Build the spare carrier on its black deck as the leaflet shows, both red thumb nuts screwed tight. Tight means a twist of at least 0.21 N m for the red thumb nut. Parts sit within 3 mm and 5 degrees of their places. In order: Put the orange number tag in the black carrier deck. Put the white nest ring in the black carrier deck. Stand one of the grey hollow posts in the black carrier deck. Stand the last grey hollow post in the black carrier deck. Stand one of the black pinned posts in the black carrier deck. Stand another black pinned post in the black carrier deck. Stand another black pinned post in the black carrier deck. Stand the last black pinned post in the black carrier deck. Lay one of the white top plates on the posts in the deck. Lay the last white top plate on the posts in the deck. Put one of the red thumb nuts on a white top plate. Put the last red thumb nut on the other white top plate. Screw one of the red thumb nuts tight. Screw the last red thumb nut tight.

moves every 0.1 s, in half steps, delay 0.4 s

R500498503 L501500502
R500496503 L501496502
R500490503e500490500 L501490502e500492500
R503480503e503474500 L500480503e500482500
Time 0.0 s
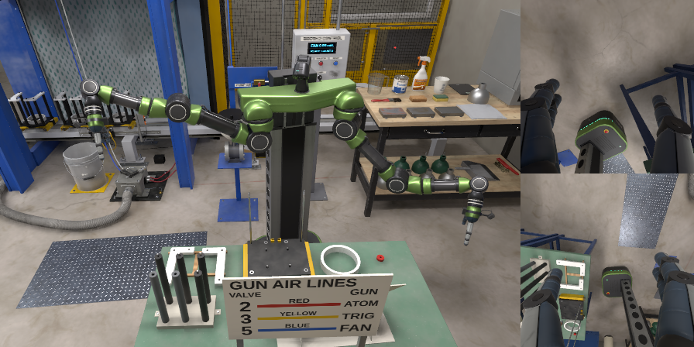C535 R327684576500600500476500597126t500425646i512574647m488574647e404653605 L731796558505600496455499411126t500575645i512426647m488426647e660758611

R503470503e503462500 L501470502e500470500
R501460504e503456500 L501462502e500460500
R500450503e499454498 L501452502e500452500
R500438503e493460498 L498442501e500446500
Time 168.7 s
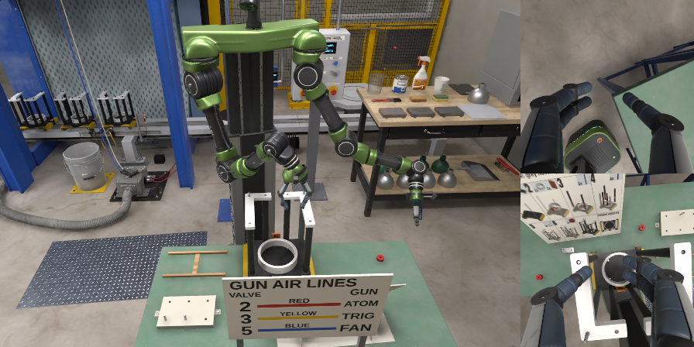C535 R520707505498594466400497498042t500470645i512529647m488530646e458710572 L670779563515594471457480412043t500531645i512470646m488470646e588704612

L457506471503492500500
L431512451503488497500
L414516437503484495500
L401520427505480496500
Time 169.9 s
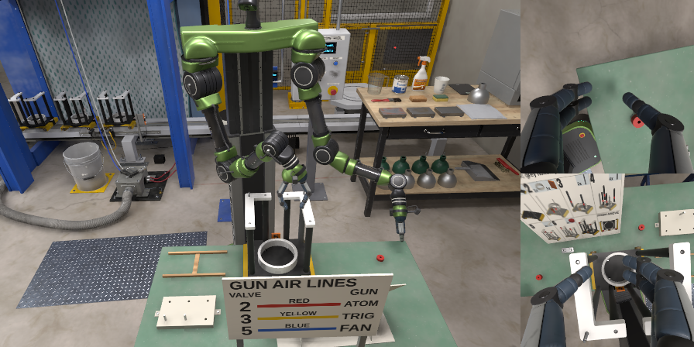C535 R520707505498594466400497498042t500470645i512529647m488530646e458710572 L643786541518597483475487404043t500531645i512470646m488470646e564713609

L445508457511490516500
L465504475
hold
L493498498
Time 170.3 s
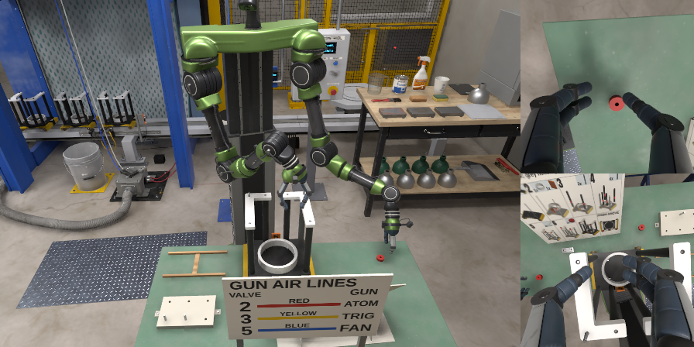C535 R520707505498594466400497498042t500470645i512529647m488530646e458710572 L628789529506600496487497401043t500531645i512470646m488470646e564712603

hold
L498498501500500500500
hold
hold
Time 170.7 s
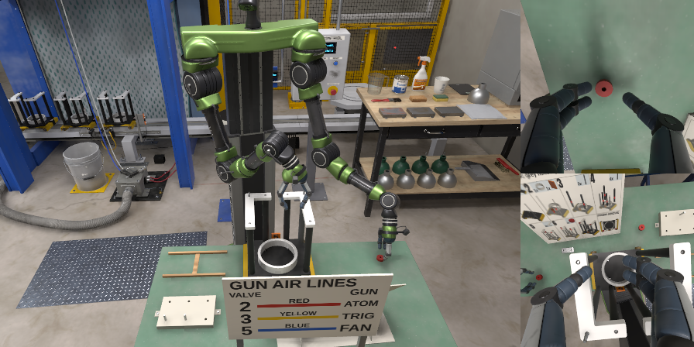C535 R520707505498594466400497498042t500470645i512529647m488530646e458710572 L623791525500600500491500400043t500531645i512470646m488470646e564711600

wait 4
L498496501
hold
hold
L494520505
L491542511500498500500
L491556511
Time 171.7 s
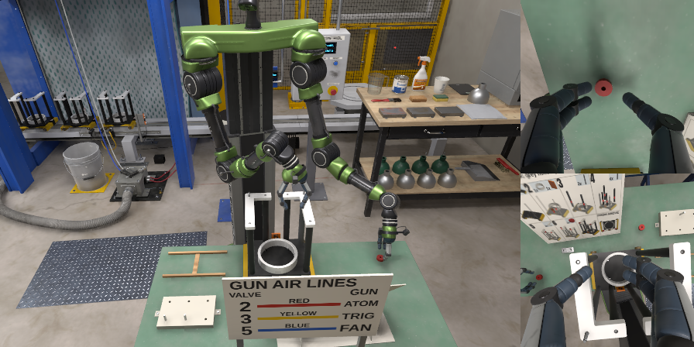C535 R520707505498594466400497498042t500470645i512529647m488530646e458710572 L623790525500600500491500400043t500531645i512470646m488470646e564711600

L494552508
L495536504
L497518503
hold
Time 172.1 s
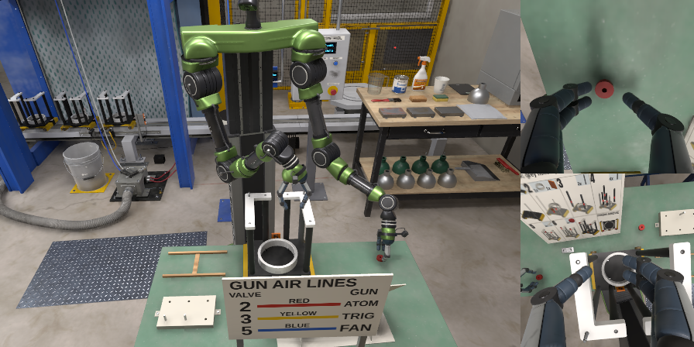C535 R520707505498594466400497498042t500470645i512529647m488530646e458710572 L622796526500600500491500400043t500531645i512470646m488470646e565711600

hold
hold
Lt500496500i500504500m500503500
Lt500488500i500512500m500511500
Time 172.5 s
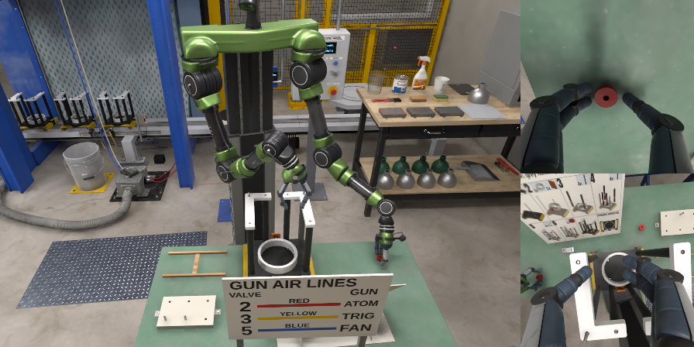C535 R520707505498594466400497498042t500470645i512529647m488530646e458710572 L622801526500600500491500400043t500531645i512470646m488470646e566711599

Lm500511500
Lt500498500i500502500m500502500
Lt500494498i500505499m500505499
Lt500487495i500509497m500509497
Lt500484494i500512496m500512496
Lt500487495
